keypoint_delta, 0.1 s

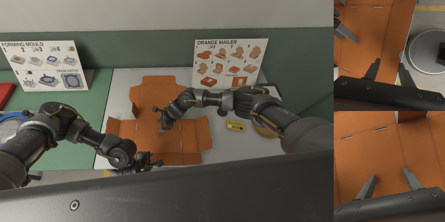R -41 773 349, -43 90 -1, -2 0 100, 69. L -80 742 148, 20 91 37, 1 38 -93, 47. Base. Head -7 60. Camera 791, 0 87 50, 100 0 0

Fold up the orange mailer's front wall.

R500507496502500495501501504 L498469532502497508501503493 B500500500 E499500
